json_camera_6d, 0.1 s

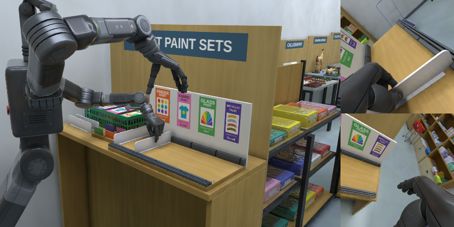R -17 -80 1089, -2 96 26, 91 -9 40, 96, tips 15 -12 123, 21 106 124, 4 106 125, -13 107 122, -28 104 102. L -79 131 1628, 4 98 21, -70 -12 70, 0, tips 16 -46 121, 16 -57 125, 6 -45 63, -10 -43 56, -22 -42 51. Base. Camera 613, 2 -97 -26
{"right": {"position": [-0.017, -0.080, 1.089], "rotation": [-0.411, -0.246, 0.878, 0.912, -0.094, 0.400], "gripper": 0.096, "thumb": [0.015, -0.012, 0.123], "index": [0.021, 0.106, 0.124], "middle": [0.004, 0.106, 0.125], "ring": [-0.013, 0.107, 0.122], "little": [-0.028, 0.104, 0.102]}, "left": {"position": [-0.079, 0.131, 1.628], "rotation": [-0.709, 0.178, -0.683, -0.704, -0.125, 0.699], "gripper": 0.000, "thumb": [0.016, -0.046, 0.121], "index": [0.016, -0.057, 0.125], "middle": [0.006, -0.045, 0.063], "ring": [-0.010, -0.043, 0.056], "little": [-0.022, -0.042, 0.051]}, "base": [0.000, 0.000, 0.000]}

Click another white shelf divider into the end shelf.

{"right": {"position": [-0.015, -0.080, 1.089], "rotation": [-0.411, -0.247, 0.878, 0.912, -0.094, 0.400], "gripper": 0.096, "thumb": [0.015, -0.012, 0.123], "index": [0.021, 0.106, 0.124], "middle": [0.004, 0.106, 0.125], "ring": [-0.013, 0.107, 0.122], "little": [-0.028, 0.104, 0.102]}, "left": {"position": [-0.077, 0.132, 1.626], "rotation": [-0.709, 0.176, -0.683, -0.705, -0.136, 0.696], "gripper": 0.000, "thumb": [0.024, -0.090, 0.086], "index": [0.029, -0.006, 0.083], "middle": [0.006, -0.045, 0.063], "ring": [-0.011, -0.044, 0.055], "little": [-0.021, -0.042, 0.051]}, "base": [0.000, 0.000, 0.000]}
